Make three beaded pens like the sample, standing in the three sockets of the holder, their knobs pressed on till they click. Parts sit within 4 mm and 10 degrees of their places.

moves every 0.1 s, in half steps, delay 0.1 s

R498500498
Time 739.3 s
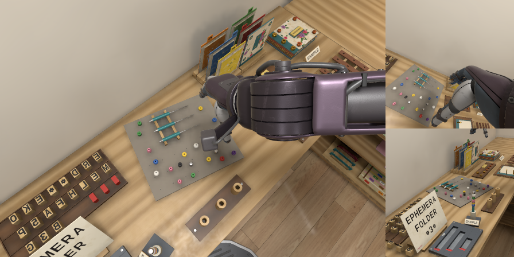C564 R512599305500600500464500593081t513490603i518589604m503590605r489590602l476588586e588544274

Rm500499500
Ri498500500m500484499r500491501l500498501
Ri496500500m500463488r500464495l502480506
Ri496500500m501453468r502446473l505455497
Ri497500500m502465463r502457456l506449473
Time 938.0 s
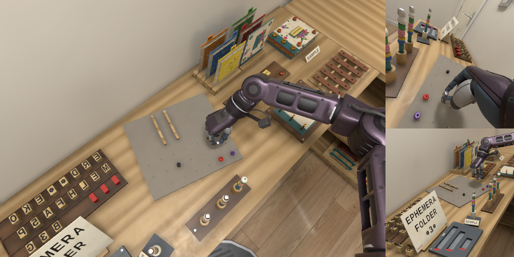C564 R523660316506598481405500468003t512527604i514548606m506537558r491534552l482533547e596605299

R527418417498472498500
R531424415498472498500
R532432412500474500500
R532448421500480500500e537474481
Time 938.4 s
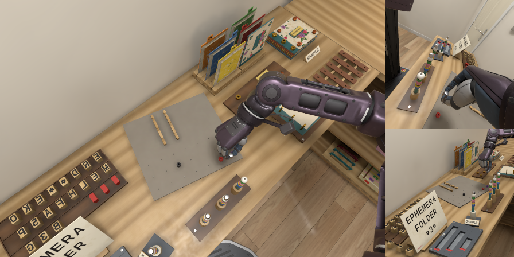C564 R529645300510598483413500451003t512527604i514548606m506537558r491534552l482533547e604599296

R528472436498488500500e535484481
R520490455498494498500
R508498478
Rt502505499i501494498r500501499
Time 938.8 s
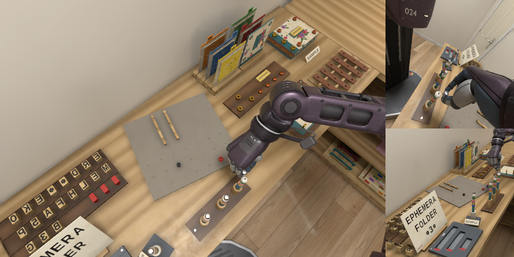C564 R534642290511598483416501446003t512527604i514548606m506537558r491534552l482533547e609597293

hold
hold
R502502489
R505504483
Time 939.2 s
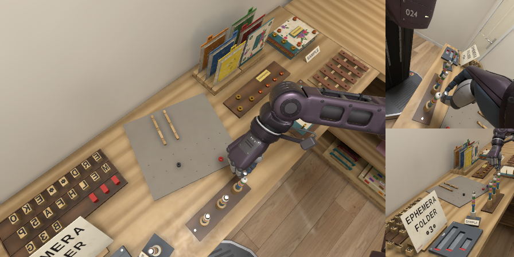C564 R534642290512598483416501446004t514526605i514548606m506537558r491535551l482533546e609597293

R503506485
R501506494
R500508498
R500508498
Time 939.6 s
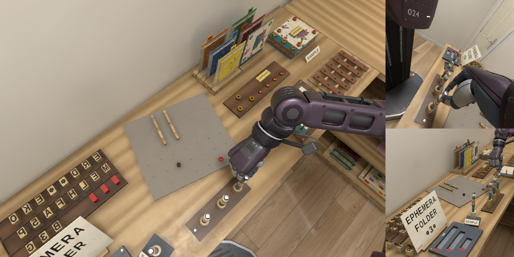C564 R534643288512598483416501446004t514526605i514548606m506537558r491535551l482533546e610597292

hold
hold
R498500498
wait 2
R498502498t499505499
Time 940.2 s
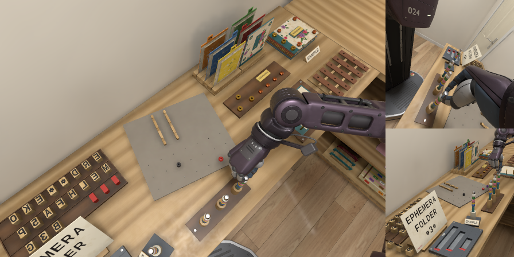C564 R534644288512598483416501446004t514526605i514548606m506537558r491535551l482533546e610598293

hold
R500502498
R500502498
hold
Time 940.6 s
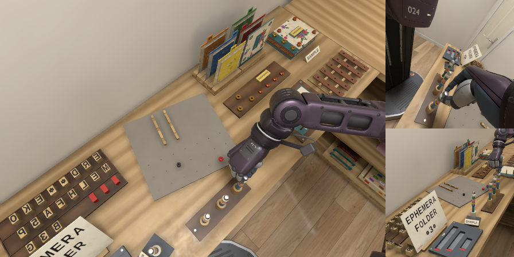C564 R534644288512598483416501446004t513526605i514548606m506537558r491535551l482533546e610598293

hold
hold
Rt502509498i501492497m500500499l501501499
Rt502511497i501490496m500500498r500500498l501501498
R498502498m500500497
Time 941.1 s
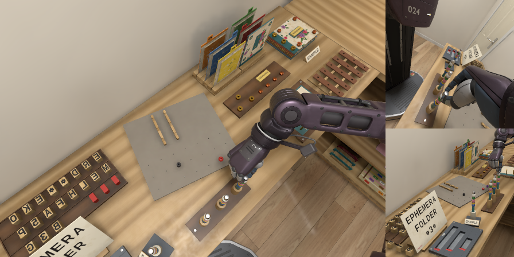C564 R534645288512598483416501446003t513526605i514547605m506537557r491535551l482534546e610598293

R498504498r500501498l500500498
R500506498m500500498r500501498
R500506498t501512496i502489496m500501498l500501499
Rt501514495i502487495l500501499
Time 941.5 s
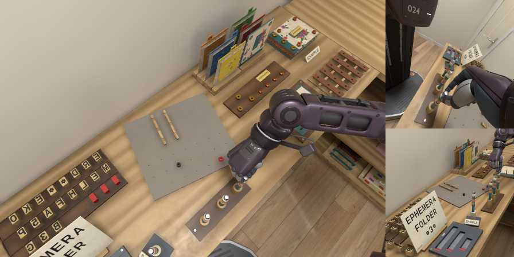C564 R534645288512598483416501446003t514526605i513547605m506537554r491536548l482534544e610598293

Rt501516495i503485494
Rt501517494i503483493r500500499
Rt501519493i503481491
Rt502521493i502479490
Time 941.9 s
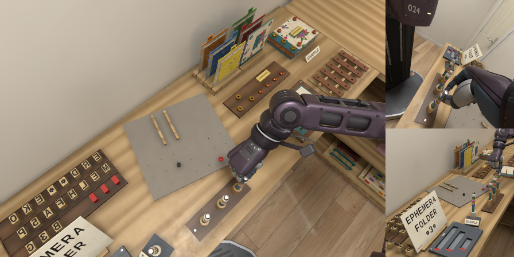C564 R534645288512598483416501446003t514527604i516547606m506538553r492536547l482535543e610598293

hold
hold
Rt503521492
Rt502515495i503485494
Rt501504499i501496499
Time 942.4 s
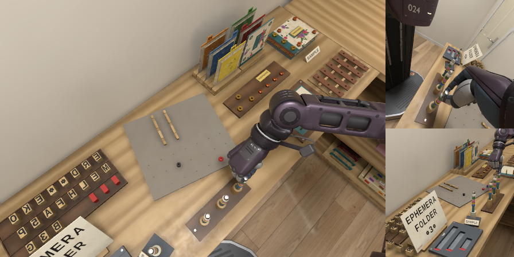C564 R534645288512598483416501446002t513528605i514547605m506538553r492536547l482535543e610598293

Rt500499500i499501500
Rt500496500i498503500
Rt500495500i499506500
Rt500483499i499520499m500499504r500498502l500499501
